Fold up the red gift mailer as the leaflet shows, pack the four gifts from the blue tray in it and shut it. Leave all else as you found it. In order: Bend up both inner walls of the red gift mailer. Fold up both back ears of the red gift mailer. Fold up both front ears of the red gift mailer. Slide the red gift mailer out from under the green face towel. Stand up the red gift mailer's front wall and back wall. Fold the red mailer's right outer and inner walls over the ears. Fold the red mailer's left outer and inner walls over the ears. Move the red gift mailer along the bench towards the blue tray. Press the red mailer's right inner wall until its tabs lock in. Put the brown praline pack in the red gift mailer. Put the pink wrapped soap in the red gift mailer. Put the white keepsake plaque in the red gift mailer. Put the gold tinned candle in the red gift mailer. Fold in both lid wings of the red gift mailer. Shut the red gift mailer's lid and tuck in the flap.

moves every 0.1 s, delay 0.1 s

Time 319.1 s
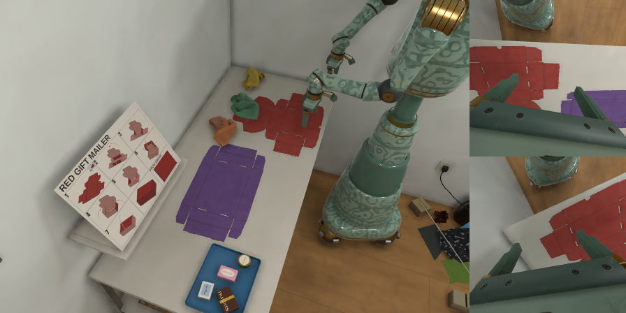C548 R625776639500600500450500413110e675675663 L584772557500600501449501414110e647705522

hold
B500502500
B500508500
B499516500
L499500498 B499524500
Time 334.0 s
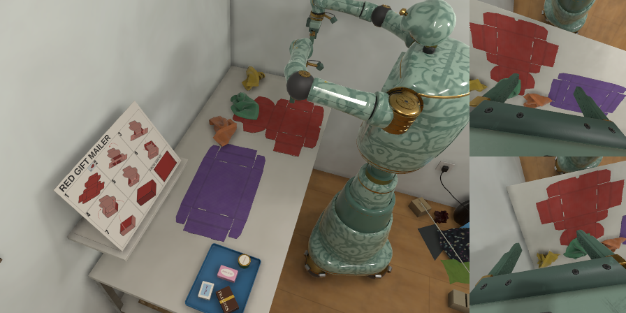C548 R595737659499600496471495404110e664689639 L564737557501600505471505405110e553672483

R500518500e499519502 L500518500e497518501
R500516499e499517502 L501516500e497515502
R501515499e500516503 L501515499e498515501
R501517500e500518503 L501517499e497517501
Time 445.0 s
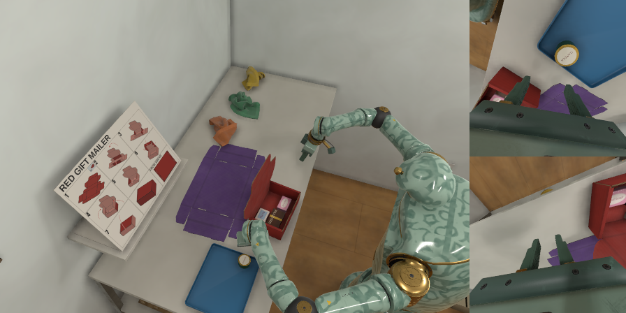C548 R575793513478597511455500411030e654750535 L516805413498595532400500495068e548748330

L488500480500515500500
L486500479500516500500
L490500486500511500500
L496500494500505500500
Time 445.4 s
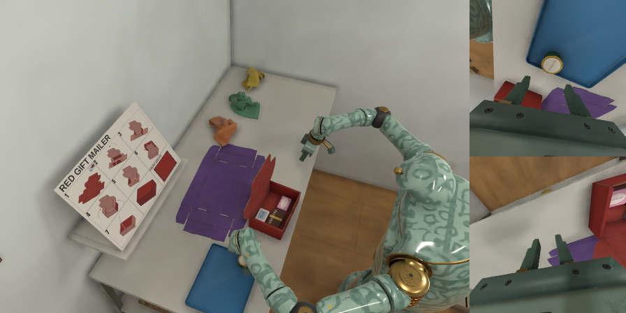C548 R575793513478597511455500411030e654750535 L511805405506595532401501516068e549750328

hold
hold
hold
L500518498
L500535496e500513501
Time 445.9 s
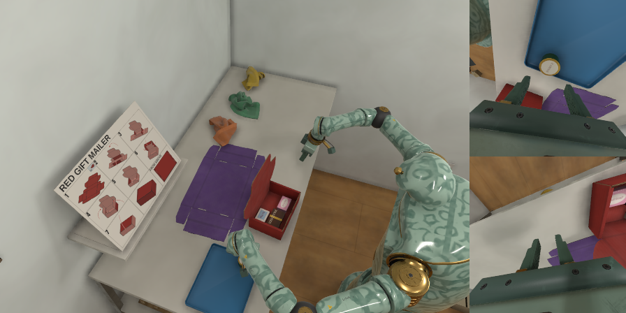C548 R575793514478597511455500411030e654750535 L510805404506595532402500518068e549750328

L500541496
L500534498
L501522500
L501509500
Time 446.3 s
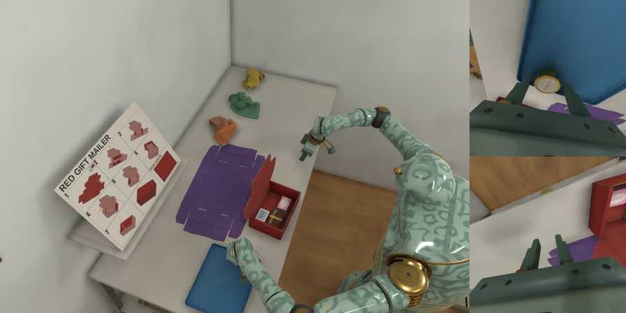C548 R575793513478597511455500411030e654750535 L510820403507595532402501518068e550756328

L500501500
L500500499
L500500499499500500460
L500499499499500500460
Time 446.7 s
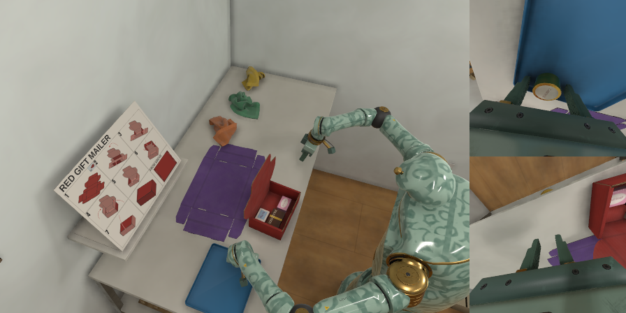C548 R575793514478597511455500411030e654750535 L510823404506595532402500518068e550758329

L501499500500500500460
L501499500501500500490
L500499500500500500490
L500499500500500500490
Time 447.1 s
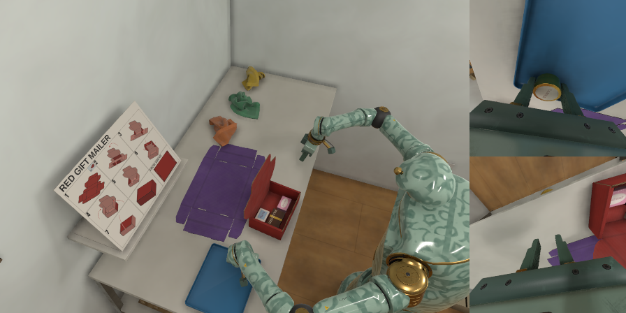C548 R575793514478597511455500411030e654750535 L510823403507595532402501518048e550758329

hold
hold
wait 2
L501477500
L502457502500499500500
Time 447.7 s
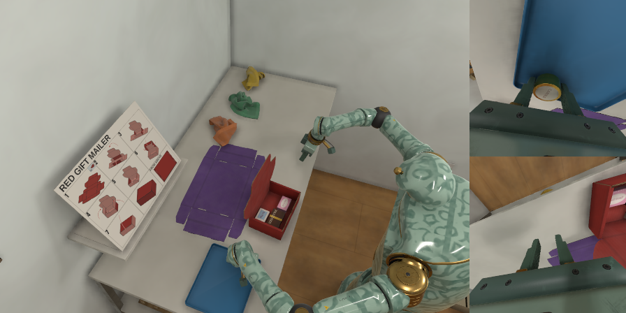C548 R575793514478597511455500411030e654750535 L510820404507595532402501518048e550757328

L507456509500495500500
L512469516500491500500
L513482521500489500500
L513491521500489500500
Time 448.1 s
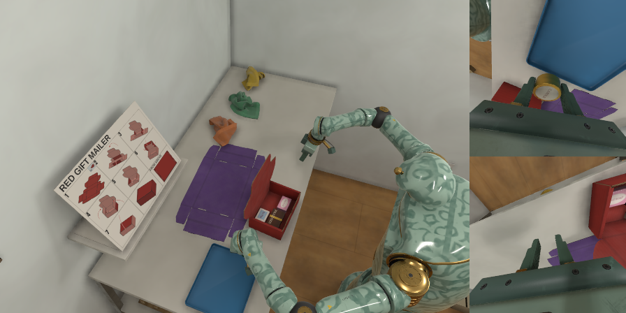C548 R575793514478597511455500411030e654750535 L513807408503595532400500509048e549751328

L513495521500489500500e497492510
L513496522500488500500e497491511
L513496524500487500500
L514497527500486500500
